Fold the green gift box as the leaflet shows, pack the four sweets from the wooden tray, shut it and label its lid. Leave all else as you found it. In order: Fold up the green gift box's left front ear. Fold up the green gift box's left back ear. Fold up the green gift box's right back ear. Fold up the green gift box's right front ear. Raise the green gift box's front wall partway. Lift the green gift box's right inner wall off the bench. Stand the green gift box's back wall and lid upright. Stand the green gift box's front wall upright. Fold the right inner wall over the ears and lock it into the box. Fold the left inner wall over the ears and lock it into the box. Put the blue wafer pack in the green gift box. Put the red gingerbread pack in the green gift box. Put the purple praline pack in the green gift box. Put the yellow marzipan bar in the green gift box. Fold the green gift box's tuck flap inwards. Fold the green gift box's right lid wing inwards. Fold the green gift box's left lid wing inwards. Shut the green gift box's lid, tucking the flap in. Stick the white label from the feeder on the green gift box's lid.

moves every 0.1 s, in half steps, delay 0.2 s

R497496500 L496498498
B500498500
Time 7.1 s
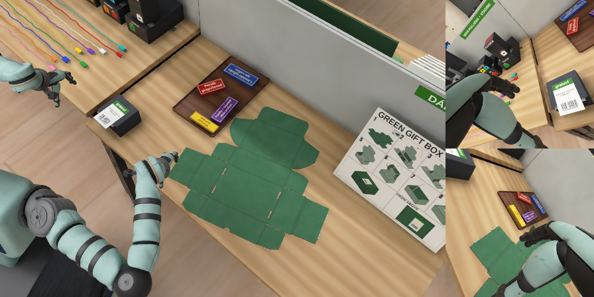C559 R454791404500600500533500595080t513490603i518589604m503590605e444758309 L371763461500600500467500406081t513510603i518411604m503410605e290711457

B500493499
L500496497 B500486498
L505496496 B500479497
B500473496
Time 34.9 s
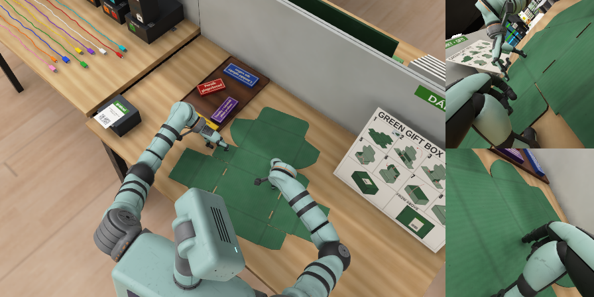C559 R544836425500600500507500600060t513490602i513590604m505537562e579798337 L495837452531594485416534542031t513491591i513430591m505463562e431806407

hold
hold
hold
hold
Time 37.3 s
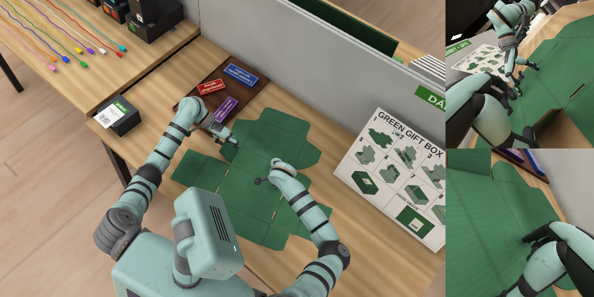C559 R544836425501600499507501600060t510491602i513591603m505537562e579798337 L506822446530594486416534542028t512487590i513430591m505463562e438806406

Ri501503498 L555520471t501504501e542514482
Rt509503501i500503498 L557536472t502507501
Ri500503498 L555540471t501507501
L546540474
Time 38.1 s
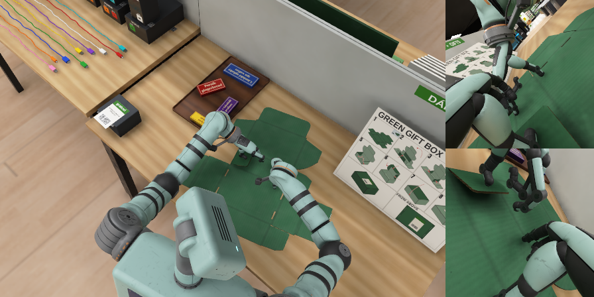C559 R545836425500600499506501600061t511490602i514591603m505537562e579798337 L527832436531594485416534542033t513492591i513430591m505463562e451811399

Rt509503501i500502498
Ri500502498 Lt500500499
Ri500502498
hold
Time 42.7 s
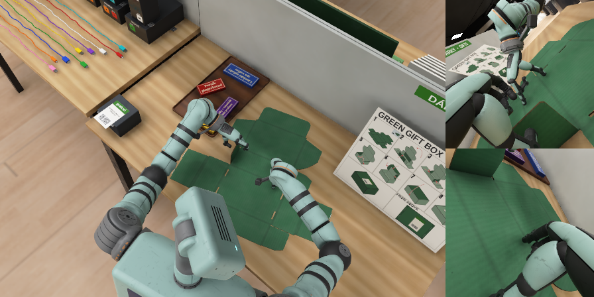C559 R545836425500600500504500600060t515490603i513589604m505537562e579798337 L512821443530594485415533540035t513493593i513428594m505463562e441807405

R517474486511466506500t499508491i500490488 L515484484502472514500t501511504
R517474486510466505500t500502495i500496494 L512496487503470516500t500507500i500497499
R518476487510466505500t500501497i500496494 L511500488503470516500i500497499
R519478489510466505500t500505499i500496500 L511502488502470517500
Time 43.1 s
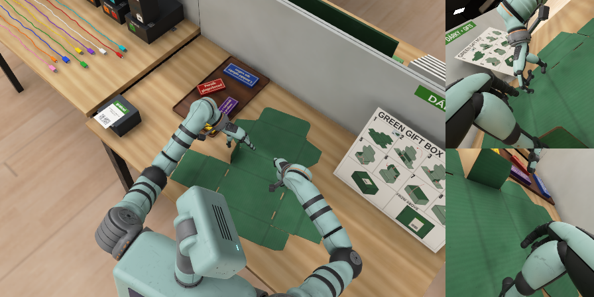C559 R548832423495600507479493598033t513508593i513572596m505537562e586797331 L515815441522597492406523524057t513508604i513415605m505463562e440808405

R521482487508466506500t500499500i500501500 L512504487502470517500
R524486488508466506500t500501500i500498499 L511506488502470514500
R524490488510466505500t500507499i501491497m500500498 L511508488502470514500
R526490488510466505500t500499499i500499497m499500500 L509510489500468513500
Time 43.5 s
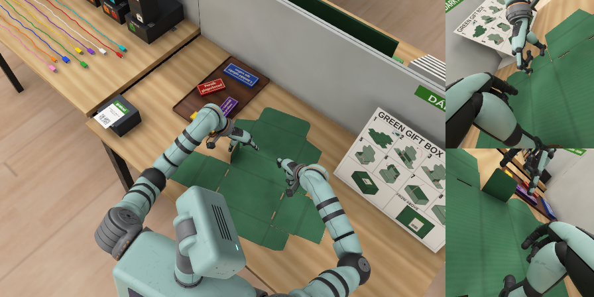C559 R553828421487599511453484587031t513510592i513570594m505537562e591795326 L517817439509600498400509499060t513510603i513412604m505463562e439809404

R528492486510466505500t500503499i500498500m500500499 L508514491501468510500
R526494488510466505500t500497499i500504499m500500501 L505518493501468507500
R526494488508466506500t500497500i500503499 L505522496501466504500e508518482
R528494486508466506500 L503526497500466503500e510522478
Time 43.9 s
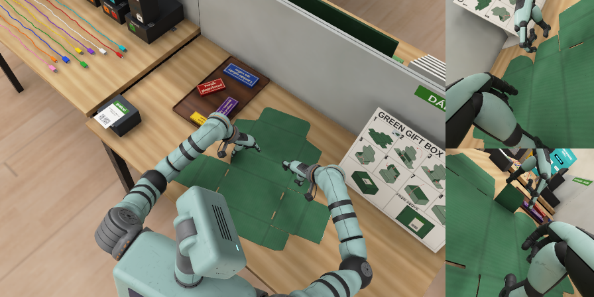C559 R559827418481597514435477573026t513512591i513567592m505537562e591796325 L519820438502600499403502478060t513510603i513412604m505463562e440810403

R528496486510466505500 L502528496500466500500
R531502487510466505500 L500530497500466500500
R535514488508470503500 L500532497500466500500
R535540491504482502500 L500534497501466502500
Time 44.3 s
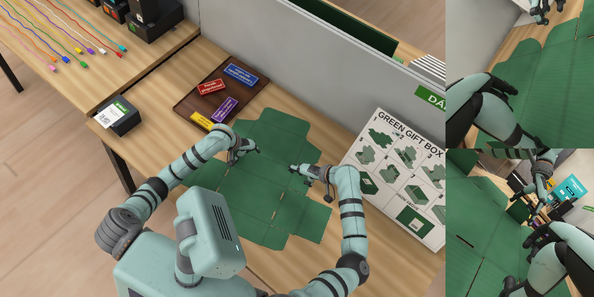C559 R565826416472595515420469552031t513509591i513570591m505537562e590796327 L520826437500600499412500453060t513510603i513412604m505463562e441815399

R527556495501492502500 L499536496500472500500
R515546495 L500536497500484500500
R502526496 L499532498
R497510497 L499516498
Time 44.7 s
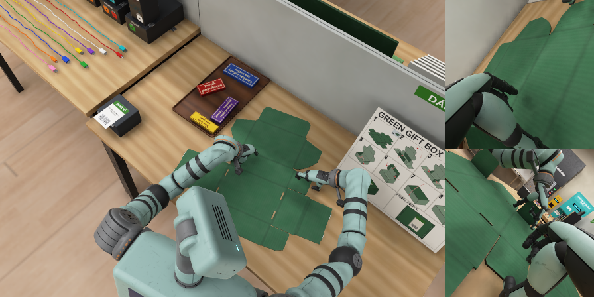C559 R572837415468594515415465540031t513509591i513570591m505537562e584796333 L520836437500600499425499433060t513510603i513412604m505463562e441820393

hold
L498508501500500500500
R497508500 Li501502501
R494506500t501498500
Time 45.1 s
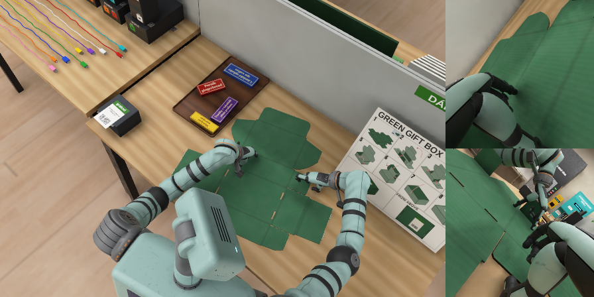C559 R572837414469594515415466540030t512510591i513570591m505537562e584796333 L520837437500600499426500433060t512510603i512411604m505463562e441820393

R489502502
R483500504
R477500507t502498500
R480500507 Lt501498501i501502501
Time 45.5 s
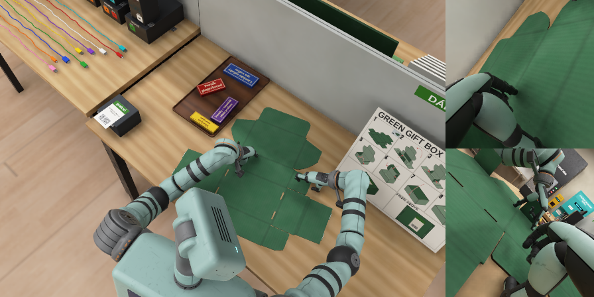C559 R571837415469594514415466540031t512509591i513570591m505537562e584796333 L520837437500600500426500433061t512511603i513411604m505463562e441821393

R485500505
R487500503 L496506498500500500500t501498500
R489496502t501502499
R489488502 Lt502498500
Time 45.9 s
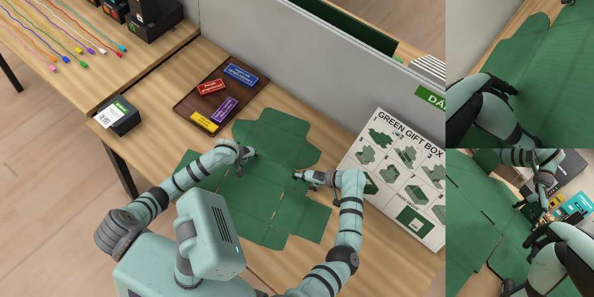C559 R569837416469594514415466540034t513506591i513570591m505537562e583797334 L520837437500600500426500433061t512510603i513412604m505463562e441821393

R487478503t500503499
R485472505t500504499 Lt503496501
R480466507t499505499 Lt504496501
R475462511 Lt504495501
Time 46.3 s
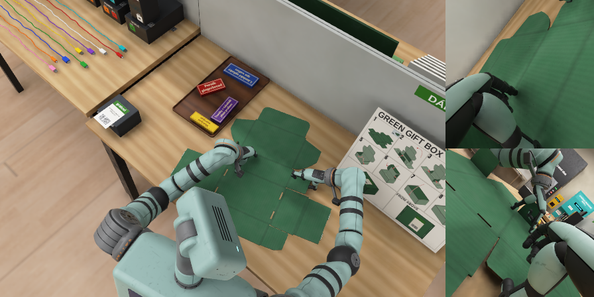C559 R568834416469594514415466541034t514506591i513570591m505537562e584796333 L520837437500600500426500433061t511511602i512412604m505463562e441821392

R469460513t499505498 Lt505494501
R462458517t499505498 Li503501501
R453462519 Lt506495501
R447474525 L500508500t506496501
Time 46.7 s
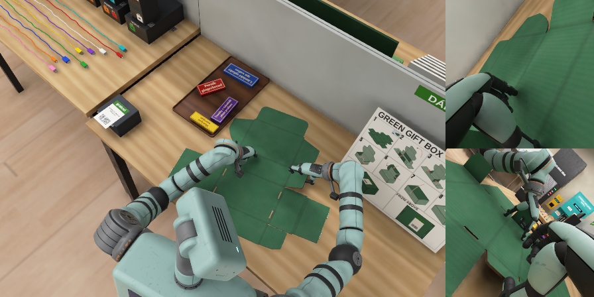C559 R564826418469594514415466541032t513508591i513570591m505537562e585794334 L520837437499600500426500433059t511509603i512412604m505463562e441821392

R444490527e484494522
R443506526t500499500e479500521 Lt506496501
R441524527t500497501 Lt506496501
R441540530t501494501 Lt506496501
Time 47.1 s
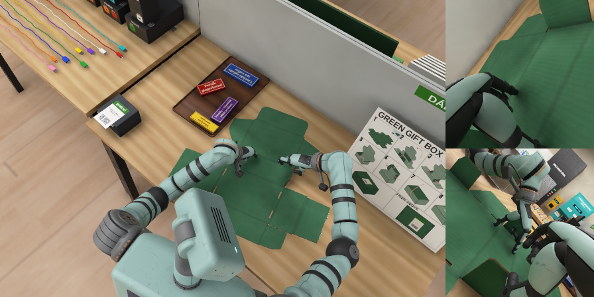C559 R552820423469594514415466540024t512516589i513570591m505537562e582791339 L520837437500600500426499433059t512509603i513412604m505463562e441821393

R444544527t501493501
R452540521 Lt506496501
R466544513t500496500
R480542507
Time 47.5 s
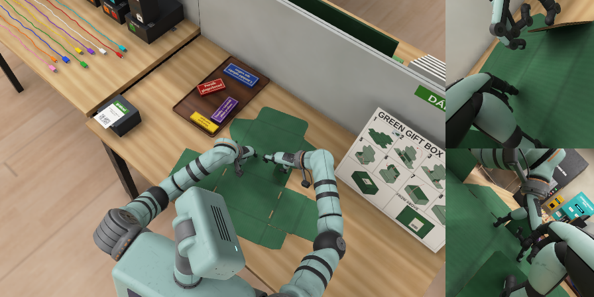C559 R540830429469594514415466540031t513509591i513570591m505537562e573795344 L520837437500600500426499433059t513509603i514412604m505463562e441821393

R489524502 Li500501500
R496508498
R497508500500500500500
Rt501500500 Li501499500
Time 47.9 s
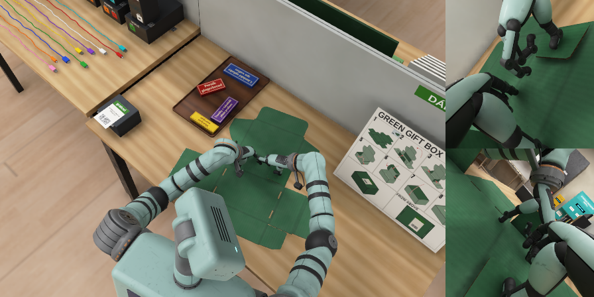C559 R538834430469594514415466541033t512508591i513570591m505537562e570796345 L520837437500600500426500433058t513509603i513413604m505463562e441821393

hold
hold
Rt501500500
hold
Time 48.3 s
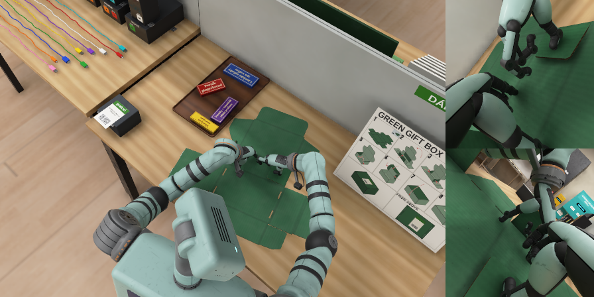C559 R538834430470594514415467541032t512508591i513570591m505537562e570796345 L520837437499600500426499433059t513509603i513412604m505463562e441820393

hold
Rt501500500
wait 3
R497502500
R503486497t501501500
R510468494
R525454486 Lt505497500
R540454479
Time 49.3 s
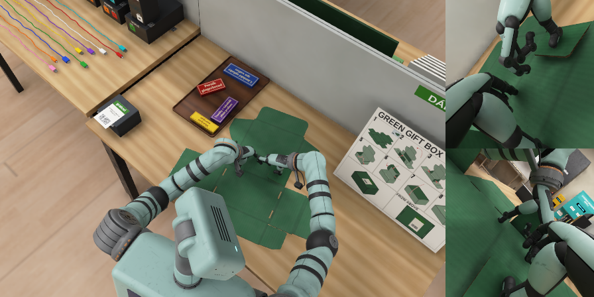C559 R539833430469594514415466541031t513509591i513570591m505537562e571796345 L520837437500600499426499433059t514509603i513412604m505463562e441821393

R547464475 Lt504496500
R550474475t499500500 Lt504497500
R550482475
R543488479
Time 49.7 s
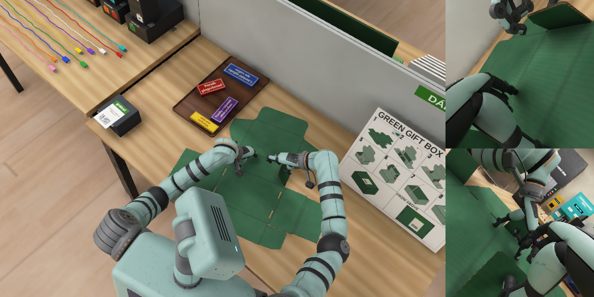C559 R547824426469594515415466541031t514510591i513570591m505537562e578794341 L520837437500600499426499433059t513509603i513412604m505463562e441821393

R524494488
hold
hold
hold
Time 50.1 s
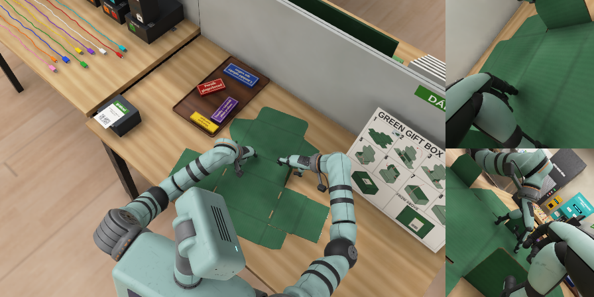C559 R555822422469594515415466541031t513510591i513570591m505537562e582793337 L520837437500600500426499433059t513509602i513412604m505463562e441821393

Li500501500
hold
R500500500 Lt503497501
hold
hold
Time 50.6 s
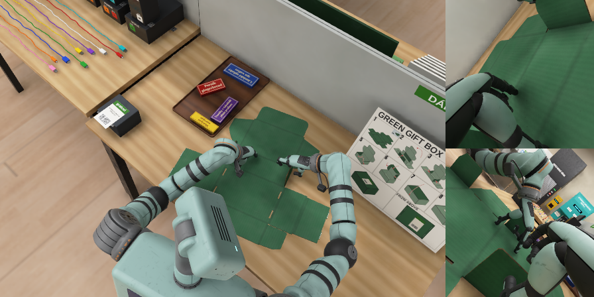C559 R555822422469594514415466541031t513510591i513570591m505537562e582793337 L520837437500600499426499433059t513509602i513412604m505463562e441821393

hold
R499498498
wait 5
Li501501500
hold
Li501503500
Li501504501
Li501506502
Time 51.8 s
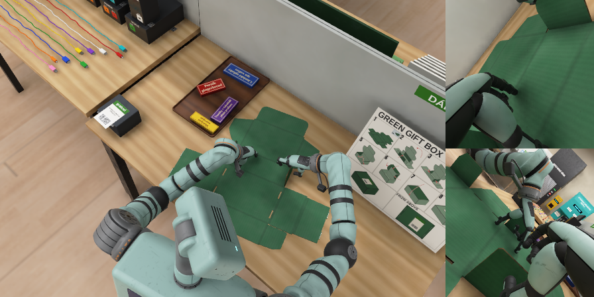C559 R555823423469594514415466541031t513510591i513570591m505537562e582793337 L520837437500600499426499433059t513509603i513412603m505463562e441821393

Lt503496500i501508503
Li501510503
Li501512503
Lt502497500i501512503
Li502513503
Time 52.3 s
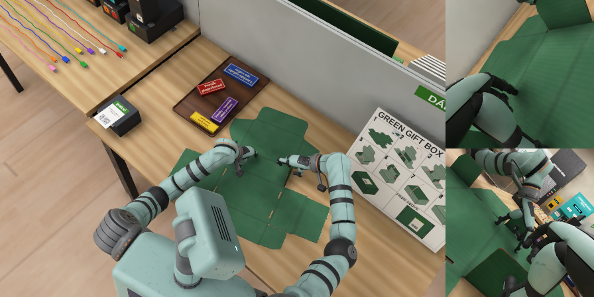C559 R555823423469594514415466541031t513510591i513570591m505537562e582793337 L520837437500600500426500433058t514508602i513413604m505463562e441821393

R495498494 L495506494i502513503
R477498464 L485488473
R457498429e540530433 L472470450i501512502
R456500409 L460472426t499502502
R465506401 L452486412t498503501i499491498
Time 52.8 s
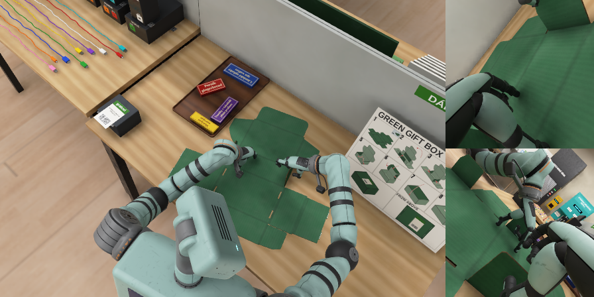C559 R553823420469594514415466541031t513510591i513570591m505537562e584795334 L519836435500600500426500433052t515506602i514421606m505463562e440822392

R480512401 L449494407i499486498
R491518402 L447498408t499501500i499487498
R497520402 L449500407t499501500
R499522401 L449500407
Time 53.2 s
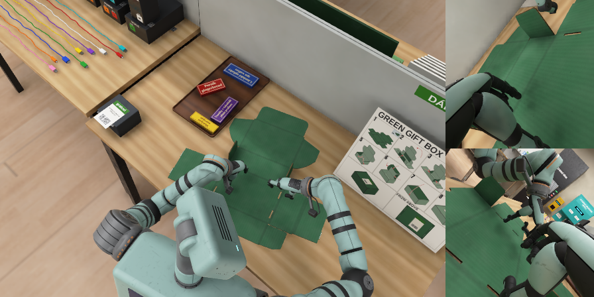C559 R546824399470594515415466541031t513510591i513570591m505537562e593801315 L510832417501600500426501433055t514509604i514418606m505463562e433829383

R499522401 L451502410
R498522403 L455508420
R499530419 L471520451
R500538442 L487530482
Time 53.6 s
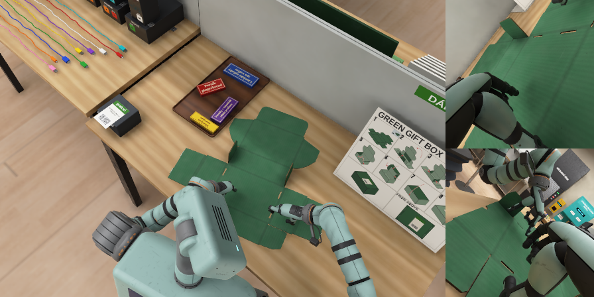C559 R545830375469594515415466541031t513510591i513570591m505537562e598804289 L498833396501600500426501433059t513510603i513414605m505463562e424837366

R499534472 L496522495
R499524490
R499512498 Li500498499
Rt501498500
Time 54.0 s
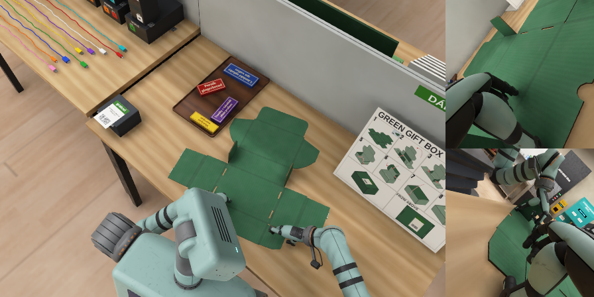C559 R545837365469594515415466541031t513510591i513570591m505537562e597806281 L495837391500600500426500433060t512511603i513413605m505463562e420837365

hold
Lt501499501
Rt501497500
R493504504 Lt502498501
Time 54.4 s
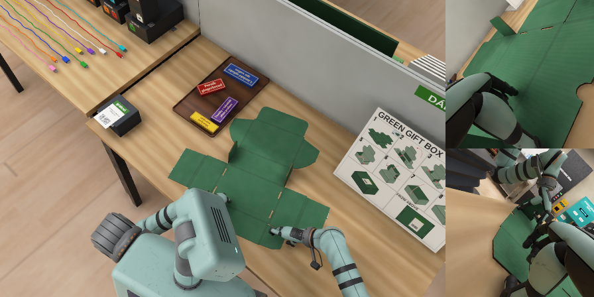C559 R546837365470594514415466541029t512511590i513570591m505537562e597806281 L496837391500600500426500433060t512510603i512413604m505463562e420837365

R485500507t502496501
R479502510 Li501497499
R477502510
R482504507t501499500
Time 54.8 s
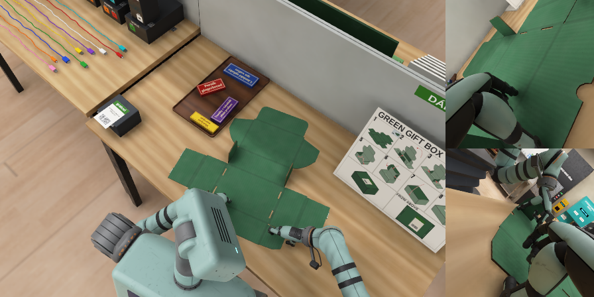C559 R544837366470594514415467541032t513508591i513570591m505537562e596806283 L496837391500600500426500433060t512510603i512413604m505463562e420837365

R488504505 Lt502498501
R490498504t501502499 Lt502497501
R487492503t500503499
R485484505t500504499 Lt503497501
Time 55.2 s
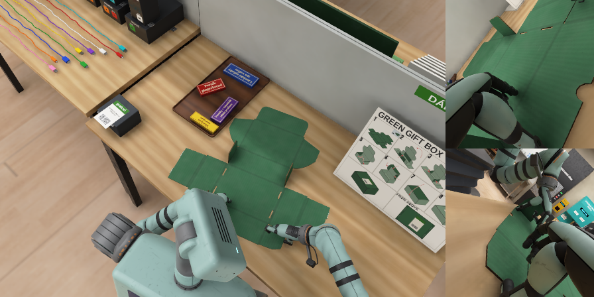C559 R542837366470594514415467541035t513505591i513570591m505537562e596807284 L496837391500600500426500433060t512510603i512413604m505463562e420837365

R485474505t499505499 Li502497499
R484468506t499506499
R479464510 Lt506496502
R472460514t498507498 Li503497499
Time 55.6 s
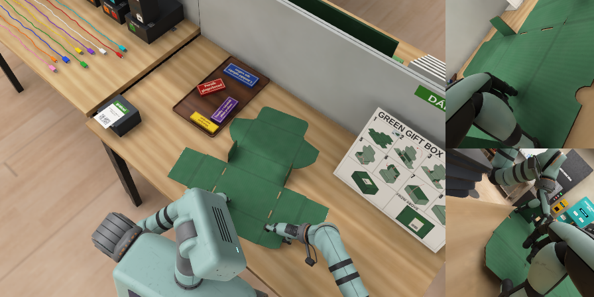C559 R541834367470594514415466541035t514505592i513570591m505537562e597806285 L495837391500600500426500433060t510511603i512413604m505463562e420837365

R465458517 Lt507495502
R456462520t497506498 Lt508495502i504497499
R449470526t497505498
R443486528t497504499 Lt509495502
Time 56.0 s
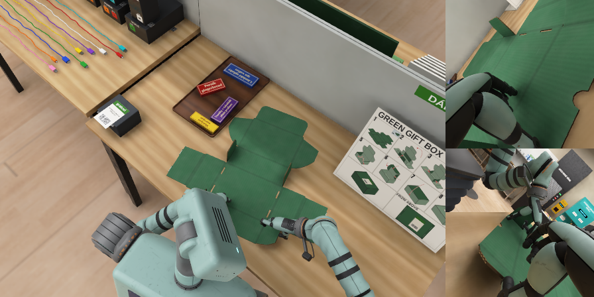C559 R537825369470594514415467541032t515508591i513570591m505537562e599802290 L495837391500600500426500433061t510511603i512412604m505463562e420837365

R443502528t497501499
R444522530t498497500 Li503498499
R444536530t499493501 Lt508495502i502499499
R446536526t500495501
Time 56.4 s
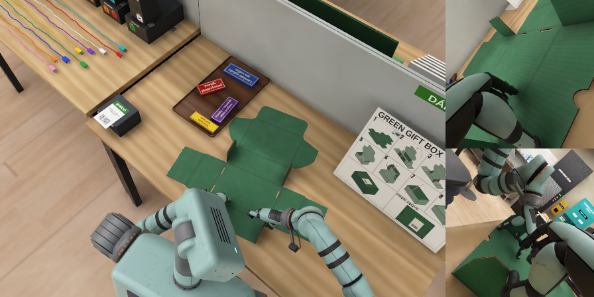C559 R525821375470594514415467541024t512517589i513570591m505537562e595805303 L495837391500600500426500433061t512510603i514411604m505463562e420837365

R450538522t501495501e458540525 Lt507494502
R462544514 Li501499499
R475544508t501497500 Lt506494502i501499499
R490526504t501498500 Lt506494502i501499499
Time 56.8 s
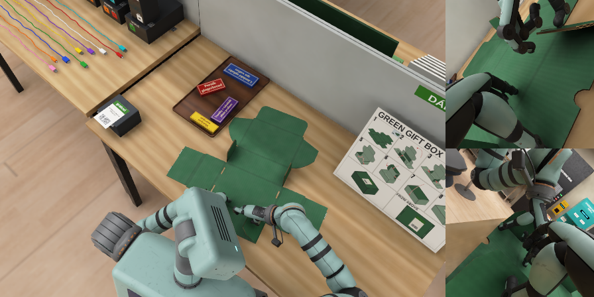C559 R515829380469594514415466541030t511510591i513570591m505537562e589811308 L495837392500600500426500433061t513511603i514412604m505463562e420837365

R497508500 Li501498499
Lt506494502i501498499
R498508501t502498500 Li501498499
Li501498499
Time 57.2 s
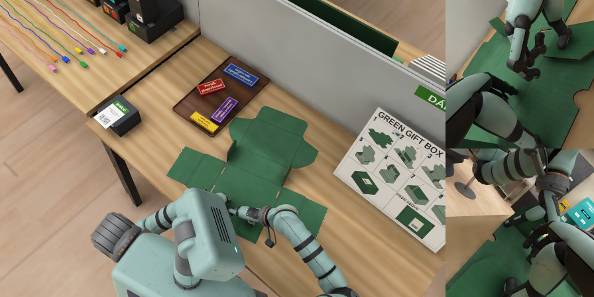C559 R512834381470594514415466541031t511509591i513570591m505537562e586814309 L495837391500600500426500433060t513510603i513412604m505463562e420837365

Li501497498
Rt502499500
hold
Lt506493502i502497498
R497508500t503498500 Li502497498
Li502497498
Li502497498
hold
R497504500 Lt505493502i501497498
R502490496 Li501497498
R510474494 Li501497498
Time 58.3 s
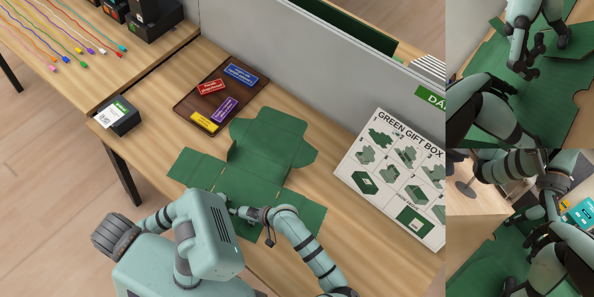C559 R512835381470594514415467541031t512509591i513570591m505537562e586814309 L495837391500600500426499433060t513510603i513411604m505463562e420837365

R524458488t501499500 Li501497498
R537452481 Li501496498
R544460478
R548472477t499501500
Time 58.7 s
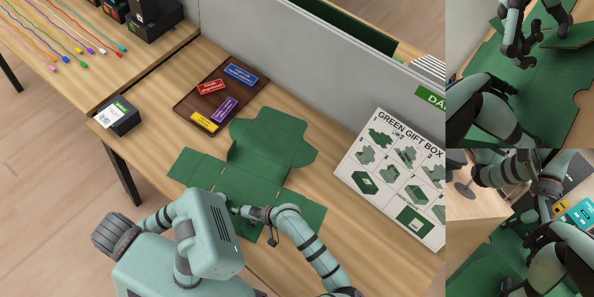C559 R515828379469594515415466541033t515508591i513570591m505537562e591809307 L495837391500600499426499433061t513510603i513411604m505463562e420837365

R550482475t498501500
R546486476 Li501496498
R527492485
hold
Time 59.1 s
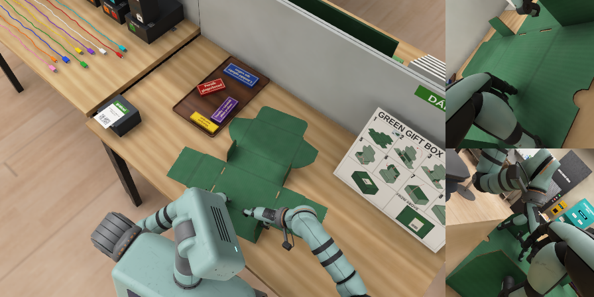C559 R526823374469594515415466541032t513508591i513570591m505537562e597804299 L495837391500600499426499433061t513510603i513410603m505463562e420837365

hold
hold
Lt504493502
R497500497502502496500t500505499i500495500 L512496505502504499500
